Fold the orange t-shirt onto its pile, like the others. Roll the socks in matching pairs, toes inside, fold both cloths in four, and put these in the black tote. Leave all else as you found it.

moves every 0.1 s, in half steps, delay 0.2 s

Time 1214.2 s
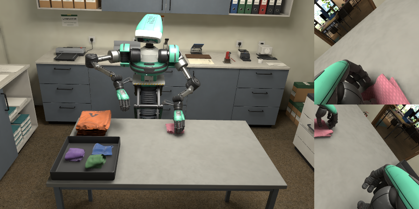C526 R447714676500600500551500414026t515527624i521567625m504568625r487568622l473570610e374654755 L539743657501600493495507600035t515478624i521428625m504428625r487428622l472426609e578698761

L499480524504500500500t500499500
L500488535506500499500l500501500
L497494542507500500500i500501500
L497494542508500502500i499500500r500501500l500501500
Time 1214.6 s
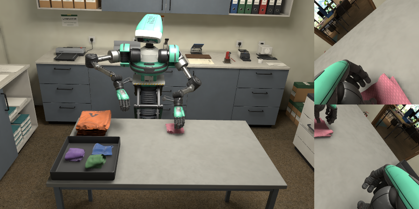C526 R447714676500600500551500414026t515527624i521567625m504568625r487568622l473570610e374654755 L538739661500600496495504600033t515477624i521430625m504430625r487429622l472427609e579697761

L497494542508500502500t500499500i500501500
L497494542507500500500l500501500
L497494542507500500500t500494499i500502500m500502500e520494514
L499494540507500500500t500499500i500499500m501500500r500501500l500501500
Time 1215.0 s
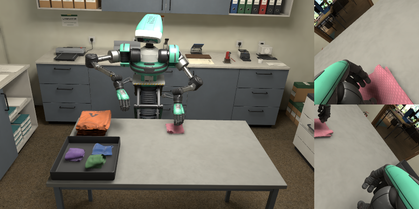C526 R447714676500600500551500414026t515527624i521567625m504568625r487568622l473570610e374654755 L538737671500600502495498600031t515477625i521430625m504430625r488430622l472428609e584697766

L499494540509500499500i500501500m500501500
L498494539507500500500
L499496524506500501500i500501500
hold
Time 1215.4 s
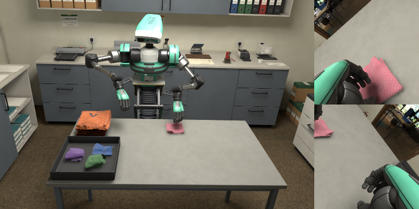C526 R447714676500600500551500414026t515527624i521567625m504568625r487568622l473570610e374654755 L537736680500600507495493600029t515475624i521431625m504431625r488431622l472429610e588696769

L498498501
hold
L499500498
L500504496504502500500
